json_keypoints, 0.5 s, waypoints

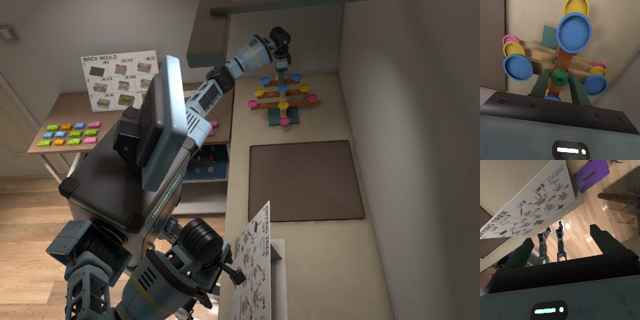R 431 -199 403, 0 0 -100, 0 -100 0, 110. L 231 831 234, -2 1 -100, -45 89 2, 39. Base. Camera 727 -471 1274, -35 56 -75, 91 39 -12
{"right": {"points": [430.7, -198.6, 523.0, 431.0, -133.6, 403.0, 430.9, -263.6, 403.0]}, "left": {"points": [233.6, 830.0, 353.6, 217.7, 857.3, 234.1, 244.2, 804.3, 233.2]}, "base": [0.0, 0.0, 0.000]}

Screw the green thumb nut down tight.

{"right": {"points": [430.7, -198.8, 523.1, 431.0, -133.8, 403.1, 430.9, -263.8, 403.0]}, "left": {"points": [233.6, 830.4, 353.7, 221.5, 849.8, 234.0, 240.4, 812.0, 233.4]}}
